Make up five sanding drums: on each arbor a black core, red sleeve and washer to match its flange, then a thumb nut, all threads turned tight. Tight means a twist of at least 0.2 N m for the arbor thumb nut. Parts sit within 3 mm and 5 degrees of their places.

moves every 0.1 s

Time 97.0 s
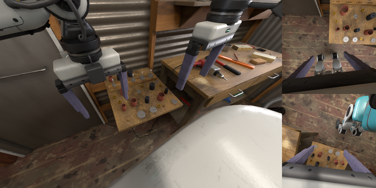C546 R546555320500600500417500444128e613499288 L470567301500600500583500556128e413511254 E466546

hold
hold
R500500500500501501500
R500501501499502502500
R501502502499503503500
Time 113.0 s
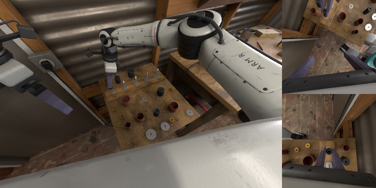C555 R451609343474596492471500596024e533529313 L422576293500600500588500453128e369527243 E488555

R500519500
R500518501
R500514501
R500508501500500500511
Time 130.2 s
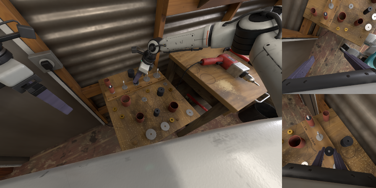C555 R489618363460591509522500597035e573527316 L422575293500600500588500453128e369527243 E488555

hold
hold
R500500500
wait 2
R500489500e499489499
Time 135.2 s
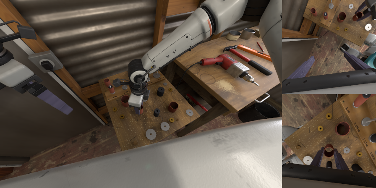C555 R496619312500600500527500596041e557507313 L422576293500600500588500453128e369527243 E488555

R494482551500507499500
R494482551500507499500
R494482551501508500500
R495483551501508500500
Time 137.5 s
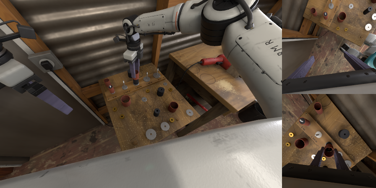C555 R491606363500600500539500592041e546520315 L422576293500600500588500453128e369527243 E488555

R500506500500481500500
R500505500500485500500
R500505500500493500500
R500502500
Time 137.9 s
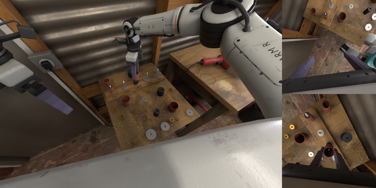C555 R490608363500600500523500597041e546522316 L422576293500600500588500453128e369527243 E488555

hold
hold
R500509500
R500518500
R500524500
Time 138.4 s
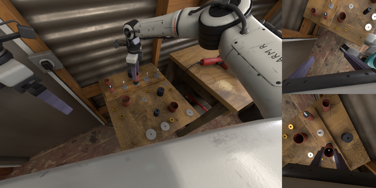C555 R491611363500600500523500597042e546524316 L422576293500600500588500453128e369527243 E488555

R500524500
R500519500
R500510500500500500511
R500503500
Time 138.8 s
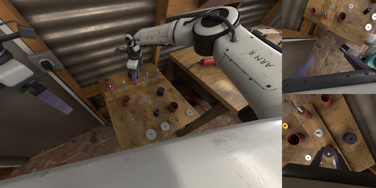C555 R491619362500600500523500597042e545528316 L422576293500600500588500453128e369527243 E488555

hold
hold
hold
hold
hold
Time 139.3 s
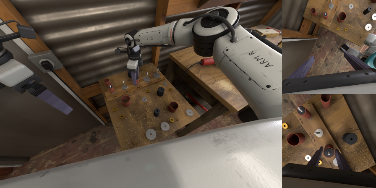C555 R491619363500600500523500597053e545528316 L422576293500600500588500453128e369527243 E488555

hold
R500490500
R501480499
R509479494
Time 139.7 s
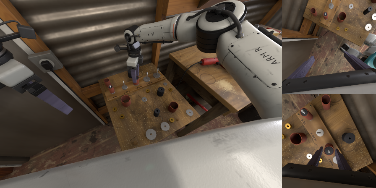C555 R491614362500600500523500597053e546526316 L423576293500600500588500453128e369527243 E488555

R519485488499501499500e523478499
R531492480499502499500
R540498473499502498500
R545502469499502498500
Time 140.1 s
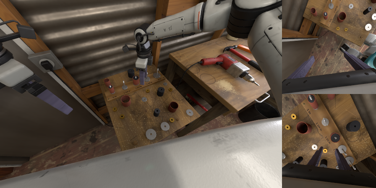C555 R506611353502600500525499597053e560516316 L422576293500600500588500453128e369527243 E488555

R546503469499503498500e547490493
R546502469498503497500e547498492
R545502469498503497500e547504490
R545502470498504497500e545503487
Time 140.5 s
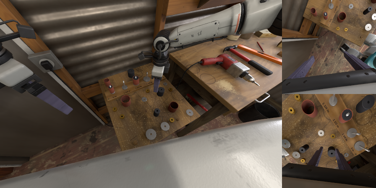C555 R523612341505600499529500596053e581513312 L422575293500600500588500453128e369527243 E488555

R545503469498504497500e545506484
R546502469498503497500e545509481
R546503469499503497500e544512478
R546502470499503497500e544514474
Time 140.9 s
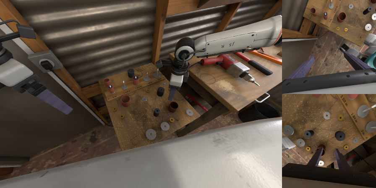C555 R545613326509600498534499594053e601517303 L422575293500600500588500453128e369527243 E488555

R545502469498503497500e544520470
R545503470498503497500e541520466
R545503471498503497500e538517462
R537502475e531518464
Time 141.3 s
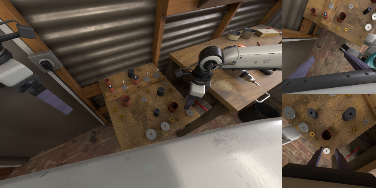C555 R562614314511599495538500593053e620525288 L422575293500600500588500453128e369527243 E488555

R529502480499501498500e523515470
R518504488
R509505495
R503504498
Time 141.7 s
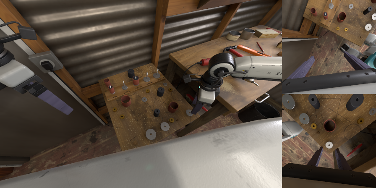C555 R571616308512599495539500592053e627530278 L422576293500600500588500453128e369527243 E488555

hold
R500500500
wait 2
R500519500
R500537500
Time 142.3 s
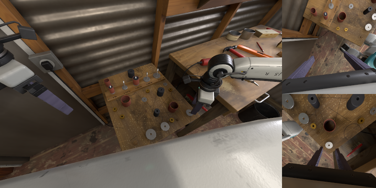C555 R571619308513599495539500592053e626531279 L422576293500600500588500453128e369527243 E488555

R500535499e495512509
R500522500
R500512500
R500506500
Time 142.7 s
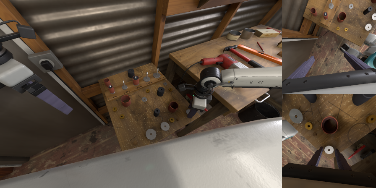C555 R571630308513599494539500592053e625534282 L422575293500600500588500453128e369527243 E488555

hold
hold
R500500500500500500476
hold
hold
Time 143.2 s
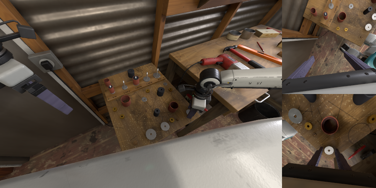C555 R571630308513599494539500592047e625534282 L422576293500600500588500453128e369527243 E488555

hold
hold
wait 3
R498485502500501500500
R494472504500502500500
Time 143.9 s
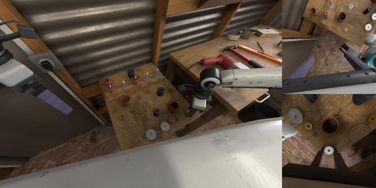C555 R571628308513599494539500592040e625533282 L422576293500600500588500453128e369527243 E488555

R486468509500502500500
R477472516500502500500
R467478523500503499500
R460484528500504499500
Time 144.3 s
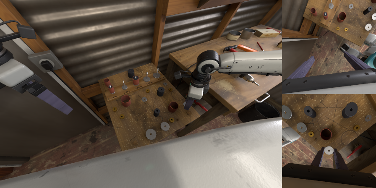C555 R561616315513599494543500590040e619529290 L422576293500600500588500453128e369527243 E488555

R457490530500505500500
R456493530500505501500e460490533
R456495529501505501500
R456494530501504501500
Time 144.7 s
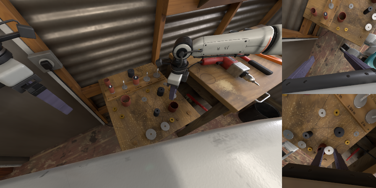C555 R542612328513599493549500587040e600525305 L422575293500600500588500453128e369526243 E488555

R456495530501504500500
R456495530501505500500
R456495530501505501500
R456495530501505501500
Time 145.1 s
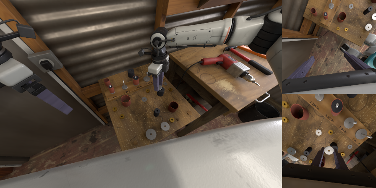C555 R523610341512599492556500583040e580526314 L423575293500600500588500453128e369526243 E488555

R457495531501504500500
R457495531501504500500
R457495531501504500500
R458495530502504500500
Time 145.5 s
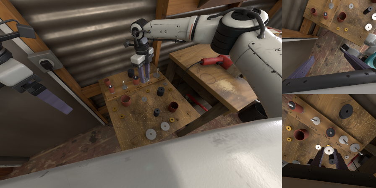C555 R504607354511599490561501579040e556529318 L422575293500600500588500453128e369526243 E488555

R464496525
R473498520502501500500
R484502513501501500500
R494505507
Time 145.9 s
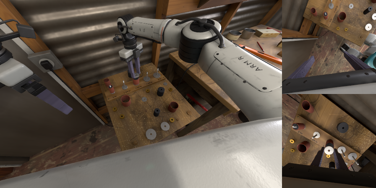C555 R491606362511599490564500577040e535533314 L423575293500600500588500453128e369526243 E488555

R499504504501500500500
hold
hold
hold
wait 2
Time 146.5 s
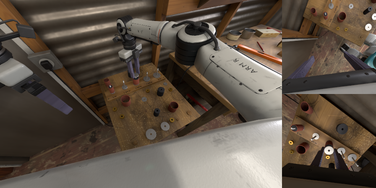C555 R491608363511599491564500577040e534534314 L422575293500600500588500453128e369526243 E488555

hold
R500501500
R500503500
R500505500500496500500
R500505500500488500500
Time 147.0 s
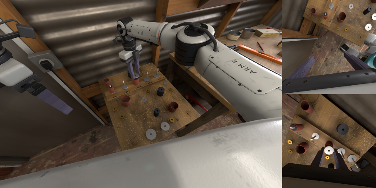C555 R491609363511599492560500580040e534534313 L422575293500600500588500453128e369526243 E488555

R500505500500483500500
R500505500500481500500
R500506500500485500500
R500506500
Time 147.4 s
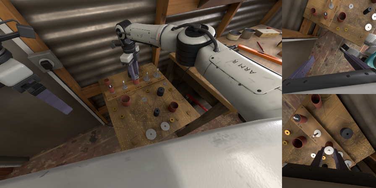C555 R491611363513599495539500592040e534535314 L422575293500600500588500453128e369526243 E488555

R500505500
hold
hold
R500500500500500500511
hold
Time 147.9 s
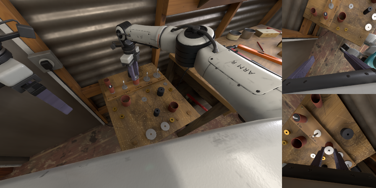C555 R491612363513599495539500592040e534536314 L422575293500600500588500453128e369526243 E488555

hold
hold
hold
hold
R503491495500500501500
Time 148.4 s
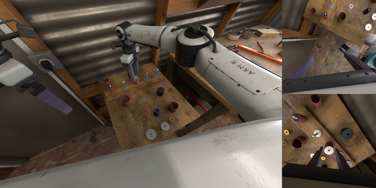C555 R491612363513599495540500592051e534535314 L422575293500600500588500453128e369526243 E488555

R507483488500500501494
R513485478501500502500
R517493469
R522499462500500502500e549486504
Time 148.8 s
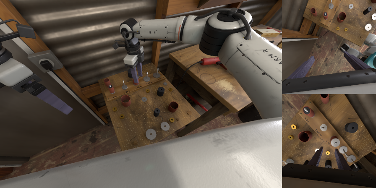C555 R495607354511599497539499592051e551529317 L422575293500600500588500453128e369526243 E488555

R524503456500500503500e550487500
R525505453500500503500
R526506454500500503500
R525505455500500503500
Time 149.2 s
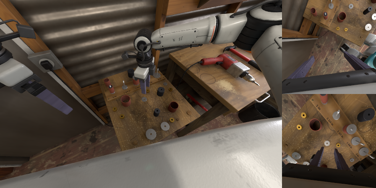C555 R507609332506600499539499592045e572524316 L422575293500600500588500453128e369527243 E488555

R525505454500500503500
R525506454500500503500
R525506455500501503500
R521508462
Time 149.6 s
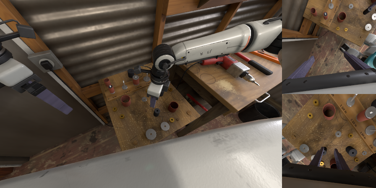C555 R518611313501600500539499592045e588524311 L422575293500600500588500453128e369527243 E488555

R516509471500500501500
R510511483e510502496
R505510492
R501506498
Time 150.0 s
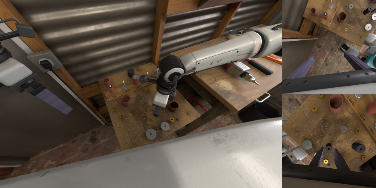C555 R522615306500600501539499592045e593525309 L422575293500600500588500453128e369526243 E488555

R500503499499500500500
hold
hold
hold
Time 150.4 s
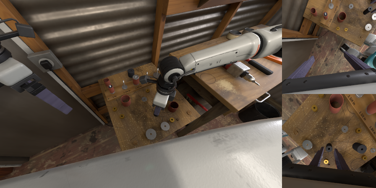C555 R522616306500600500539500592045e593526309 L422575293500600500588500453128e369526243 E488555

R499515500
R500529500
R500525500
R500512501
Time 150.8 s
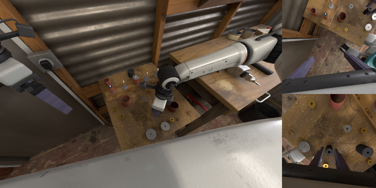C555 R521624306500600500539500592045e592530311 L422575293500600500588500453128e369526243 E488555

R500504500
hold
hold
R500500500500500500475
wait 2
